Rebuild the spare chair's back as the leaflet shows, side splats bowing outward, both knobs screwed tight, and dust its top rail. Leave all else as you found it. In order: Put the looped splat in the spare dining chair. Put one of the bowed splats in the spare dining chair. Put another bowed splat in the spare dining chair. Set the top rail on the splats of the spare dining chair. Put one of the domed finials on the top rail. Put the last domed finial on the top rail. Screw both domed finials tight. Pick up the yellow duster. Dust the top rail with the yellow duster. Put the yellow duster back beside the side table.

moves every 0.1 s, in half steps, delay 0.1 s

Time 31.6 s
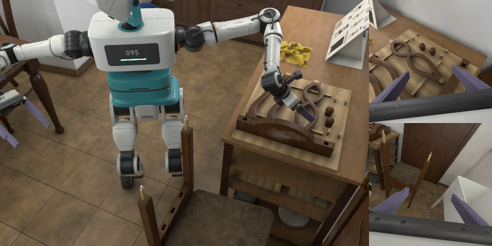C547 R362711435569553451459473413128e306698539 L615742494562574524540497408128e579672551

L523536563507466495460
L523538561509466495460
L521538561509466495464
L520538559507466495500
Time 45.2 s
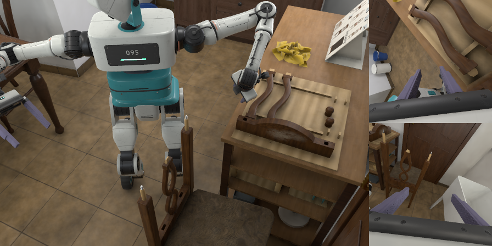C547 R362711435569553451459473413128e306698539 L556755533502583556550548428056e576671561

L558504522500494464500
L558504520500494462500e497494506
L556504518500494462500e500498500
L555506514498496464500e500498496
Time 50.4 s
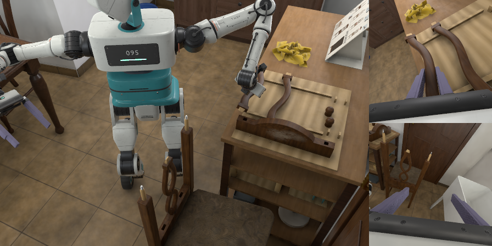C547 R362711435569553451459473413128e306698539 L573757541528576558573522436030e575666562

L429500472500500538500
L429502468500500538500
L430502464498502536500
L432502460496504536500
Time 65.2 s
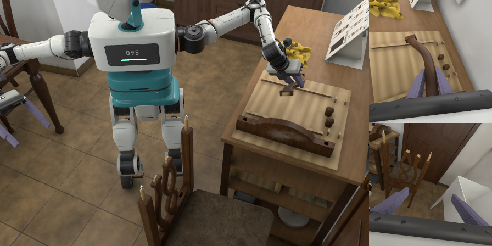C547 R362711435569553451459473413128e306698539 L613728515557580518575458448030e569675578

L478430445462500500500
L475432451462502500500
L471430455460504502500
L468430460459504504500e490508515
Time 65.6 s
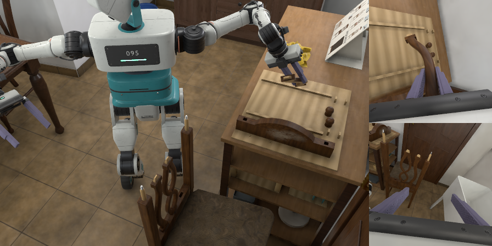C547 R362711435569553451459473413128e306698539 L608712503558581493574444463030e569679580

L466432466461504506500e491506513
L463436470463506508500e493518511
L463440474463508510500e493528511
L465446474463508510500e493532511
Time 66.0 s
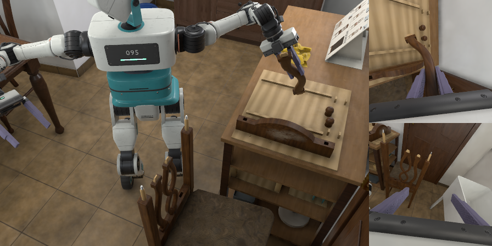C547 R362711435569553451459473413128e306698539 L600697495554577467576438479030e567682583

L465454474462508512500e493536507
L463464470464510512500e491536511
L461476468466512514500e489538511
L458490461468514517500
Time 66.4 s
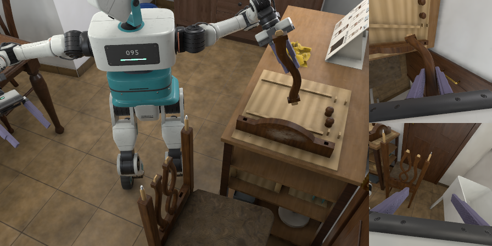C547 R362711435569553451459473413128e306698539 L592687489544568442580441491030e565689585

L455506453470514521500
L450534440473512523500
L447558430479512526500
L444568425487512527500e501524492
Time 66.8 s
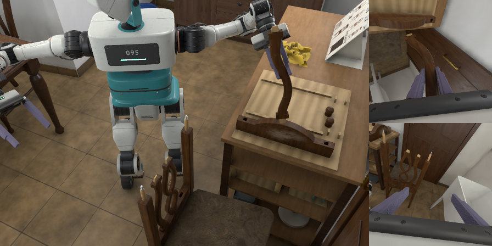C547 R362711435569553451459473413128e306698539 L582689478528558423588452496030e562698587

L442568423493512525500e514510479
L436560421499510524500e530490463
L428550420503508525500
L418536425508506523500
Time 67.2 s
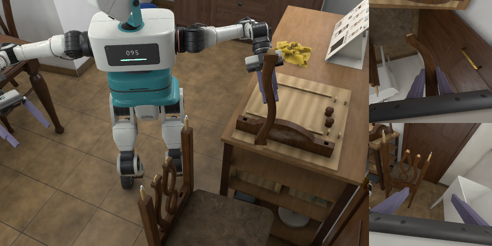C547 R362711435569553451459473413128e306698539 L569703461509556418595471491030e565700582

L407522431512506523500
L398506442516504520500e550458393
L394496456518500518500e543462386
L390484474520498516500
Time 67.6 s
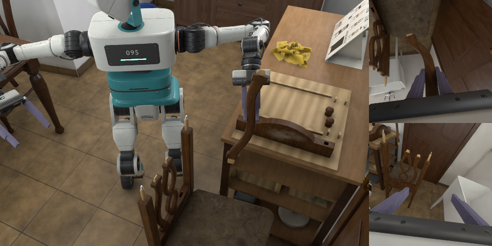C547 R362711435569553451459473413128e306698539 L549708445496564423598489485030e576691563

L388474490521498514500
L389468504519494510500
L392466514519492506500
L395468525520490504500e477430379
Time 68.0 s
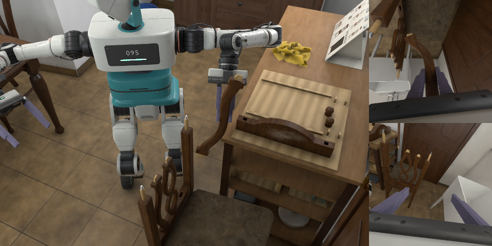C547 R362711435569553451459473413128e306698539 L524703442491574434599501488030e581681536

L394472533516486504500
L395482537512482499500e440412387
L395494539510478497500e419404391
L399510539509472493500e393402392
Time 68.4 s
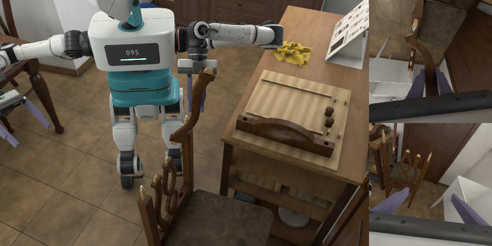C547 R362711435569553451459473413128e306698539 L500698449497582443600503499030e572663509

L403528538509468491500e369412395
L414550531507466491500e357434408
L427568526505464490500
L441584522503464488500e356476438
